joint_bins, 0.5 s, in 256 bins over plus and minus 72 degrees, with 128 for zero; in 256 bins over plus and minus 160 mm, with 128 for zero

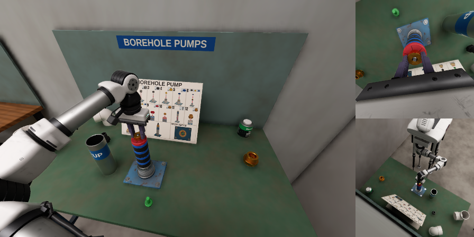R joints -81 101 73 106 74 103 159, 649 205 266, 0 0 -100, 12 99 0, 32. Torso joints 687. Base. Head 5 36. Camera 257 7 647, 80 7 -59, 9 -100 0

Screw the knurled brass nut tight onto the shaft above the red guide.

128 130 129 128 128 127 115 100 128 128 128 128 128 128
